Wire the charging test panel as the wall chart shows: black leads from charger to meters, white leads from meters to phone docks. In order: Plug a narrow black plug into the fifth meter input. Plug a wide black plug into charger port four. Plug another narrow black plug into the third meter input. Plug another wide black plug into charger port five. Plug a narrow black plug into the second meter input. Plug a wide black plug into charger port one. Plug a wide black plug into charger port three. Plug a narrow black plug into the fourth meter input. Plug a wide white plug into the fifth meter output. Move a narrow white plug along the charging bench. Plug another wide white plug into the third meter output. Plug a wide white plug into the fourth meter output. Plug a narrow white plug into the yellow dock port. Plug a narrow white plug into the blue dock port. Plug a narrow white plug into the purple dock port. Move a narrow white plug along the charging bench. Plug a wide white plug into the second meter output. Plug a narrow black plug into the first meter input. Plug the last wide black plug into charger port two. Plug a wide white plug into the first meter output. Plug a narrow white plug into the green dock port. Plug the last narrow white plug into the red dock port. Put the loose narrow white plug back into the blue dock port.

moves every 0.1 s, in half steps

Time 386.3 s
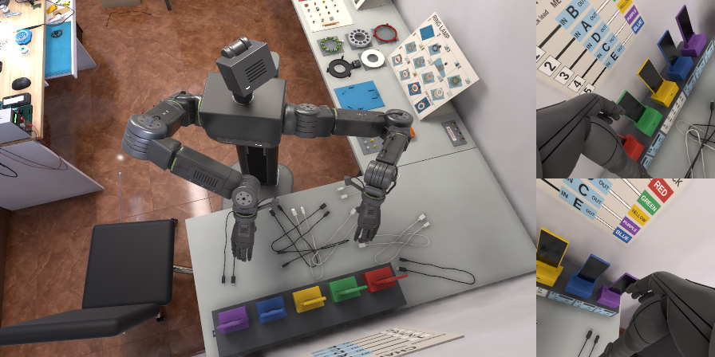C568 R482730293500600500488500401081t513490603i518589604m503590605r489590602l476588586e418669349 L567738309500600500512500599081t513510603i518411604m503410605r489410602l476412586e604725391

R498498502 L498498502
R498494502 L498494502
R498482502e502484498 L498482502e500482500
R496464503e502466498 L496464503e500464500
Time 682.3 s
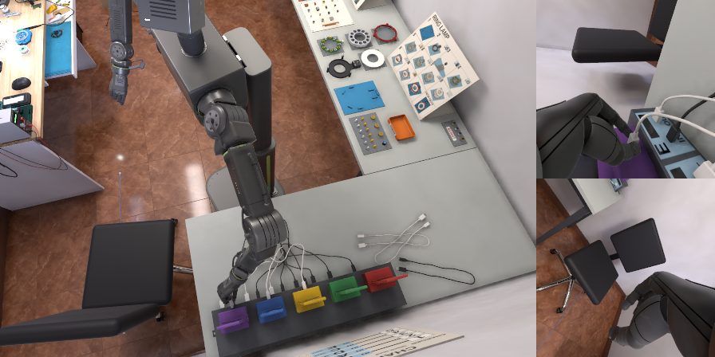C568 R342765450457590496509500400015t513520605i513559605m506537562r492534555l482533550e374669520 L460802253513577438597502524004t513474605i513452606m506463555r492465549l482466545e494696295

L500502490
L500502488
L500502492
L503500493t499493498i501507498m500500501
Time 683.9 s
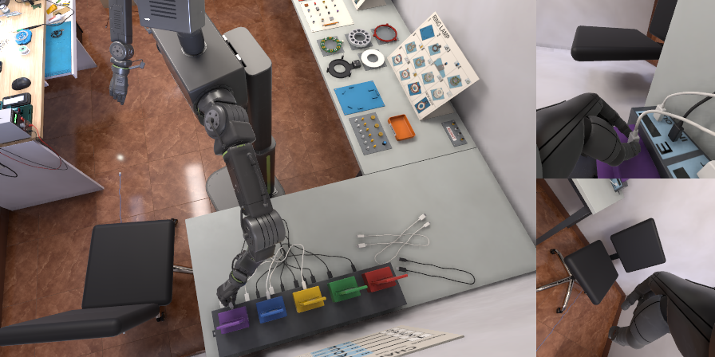C568 R342765450457590496509500400015t513520605i513559605m506537562r492534555l482533550e374669520 L460803251514577438597502524003t514473604i513453605m506462553r491464547l482465543e494697295

L503500495
hold
hold
L506500497t498484494i503516493m500501500
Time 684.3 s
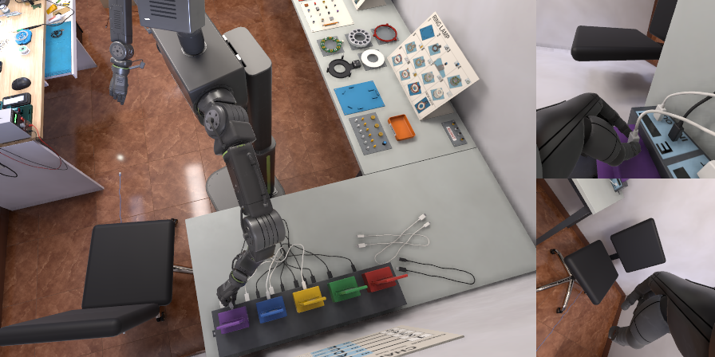C568 R341765450457590496509500400015t513520605i513559605m506537562r492534555l482533550e374669520 L460803251514577438597502524003t514473604i513453605m506462553r491464547l482465543e494697295

L507500497t500474489i505526487m500501501r500500501
Lt501468484i507531481
Li507532480
L505500495500502498500m500500499r500500499
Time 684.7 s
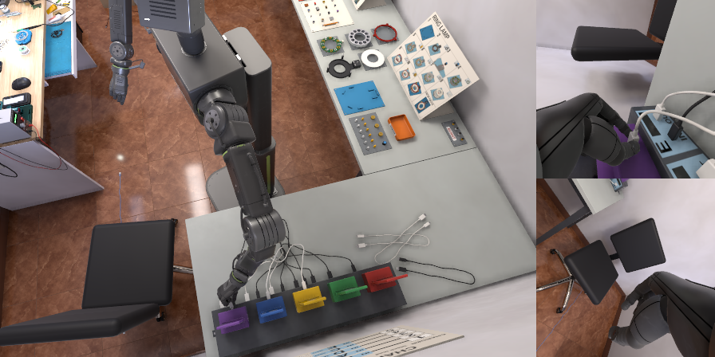C568 R341765450457590496509500400015t513520605i513559605m506537562r492534555l482533550e374669520 L460803251513577438597502524002t514472604i514453605m506463554r491464548l482465543e494697295

L507500493
L506498491500502498500
L508498488500502498500
L508498486500504498500
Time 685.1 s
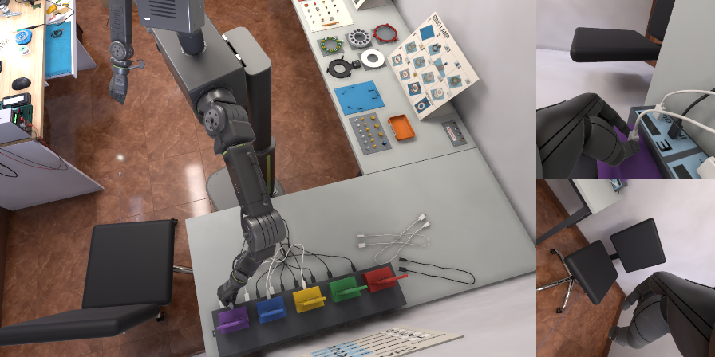C568 R341766451457590496509500400015t513520605i513559605m506537562r492534555l482533550e374669520 L461802251514577438597501522001t514472604i514453605m506463553r491464547l482465543e494697295

L509500484501504496500
L509502482501504496500
L510502480501504496500
L512502479499504496500
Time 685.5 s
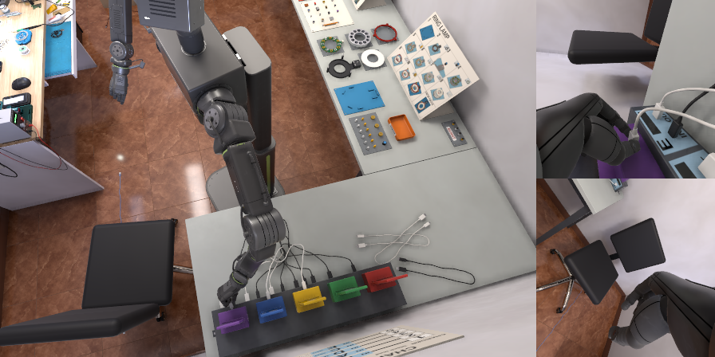C568 R341766451457590496509499400015t513520605i513559605m506537562r492534555l482533550e374669520 L461802251513578438598498520001t515471604i514453605m506463553r491464547l482465543e494696295

L512502477499504496500
hold
Lt502469484
hold
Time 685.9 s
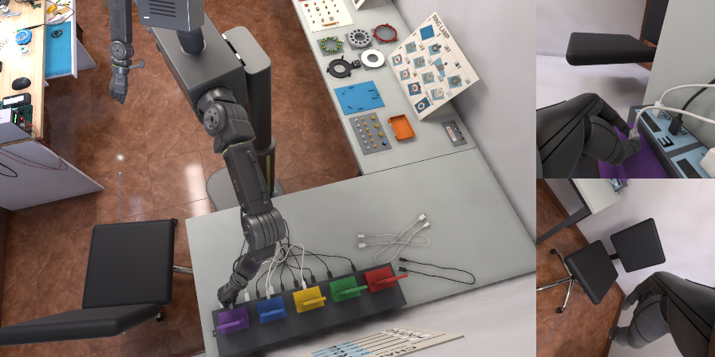C568 R341766451457590495509499400015t513520605i513559605m506537562r492534555l482533550e374669520 L461802250513577438598497517001t516471604i514453605m506463553r491464547l482465543e494696295

hold
hold
hold
hold
L507500493
